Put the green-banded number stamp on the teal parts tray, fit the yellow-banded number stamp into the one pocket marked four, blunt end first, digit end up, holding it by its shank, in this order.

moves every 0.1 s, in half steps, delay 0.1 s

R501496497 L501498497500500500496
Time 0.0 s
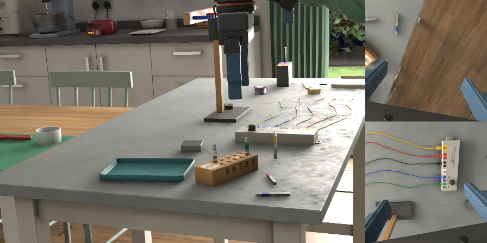C513 R567531638500600500481500402110e683492686 L521548496500600500481500402110e577509383

L504500505501502502500
L507506515502506506484
L511516536503512510500
L515528560505520515487
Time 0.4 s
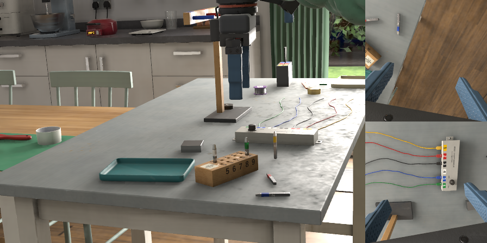C513 R567531638500600500481500402110e683492686 L522550498497600501478500402094e576510383

L518538578506524519500
L522542590507528523486e478522551
L520540592509530522500e479524553
L523542595512530524486e480532550
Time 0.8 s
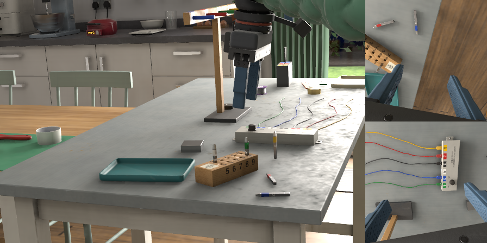C513 R567531638500600500481500402110e683493686 L526558516484599506460499408067e573513390

L523542593513530521500e481538548
Re486498496 L525542595515530521487e483540552
L523544595515530521500e484546551
L524542597517530520490e486548550
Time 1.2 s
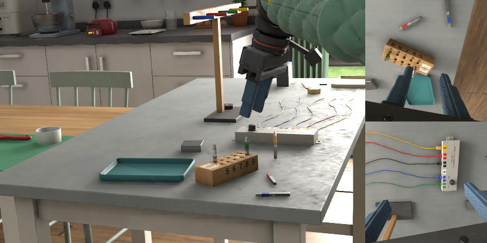C513 R567531638500600500481500402110e683492686 L529566533474595518444500417040e570519399

L522544592516528518500e488548550
L519548580515524514500e491550545
L509544556512516511500e494546535
L500534527e497534524
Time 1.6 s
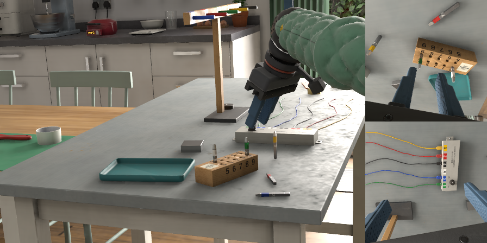C513 R567531638500600500481500402110e683492686 L534578555467588535427500432030e567528409

L498520507503502501500
L500510500
hold
hold
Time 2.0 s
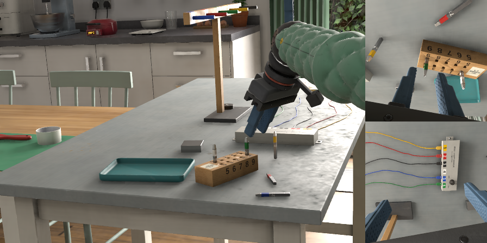C513 R567531638500600500481500402110e683492686 L534582557467587537426500433030e567532411

hold
hold
hold
L503494495
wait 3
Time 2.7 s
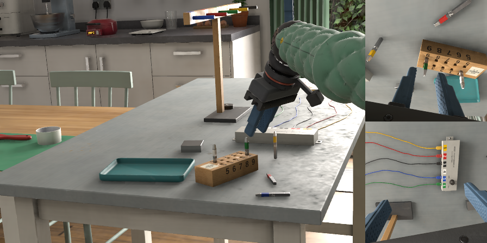C513 R567531638500600500481500402110e683492686 L534582556466587537426500433030e567531410

L498504501
L495510506500500500497
L491522511
L486530515501500502494
